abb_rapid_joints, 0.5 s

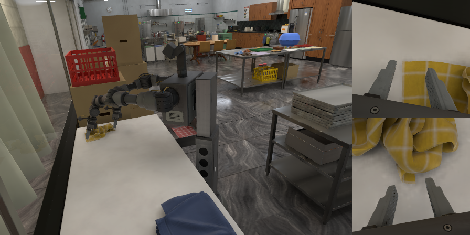R joints 90 -5 -108 53 -63 4 123, 659 8 849, 21 12 -97, 47 -88 -1, 44. L joints 90 -2 -132 34 -61 10 -5, 754 226 847, 31 27 -91, 65 -76 0, 46. Torso joints 704. Base. Camera -460 1329 1604, 36 -84 -40, -93 -37 -5
T_ROB_R: MoveAbsJ [90.0,-5.3,-108.4,52.8,-63.2,3.8,123.0], vmax, fine, tool0;
T_ROB_R: g_MoveTo 44.0;
T_ROB_L: MoveAbsJ [90.3,-2.1,-132.3,33.6,-61.2,9.8,-5.0], vmax, fine, tool0;
T_ROB_L: g_MoveTo 45.9;
Set_torso [704.0];
Set_base [0.0,0.0,0.0];

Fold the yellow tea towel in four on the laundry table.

T_ROB_R: MoveAbsJ [86.2,-9.2,-110.9,43.8,-61.4,5.4,120.1], vmax, fine, tool0;
T_ROB_L: MoveAbsJ [85.2,-5.0,-135.8,24.9,-58.6,12.6,-6.0], vmax, fine, tool0;
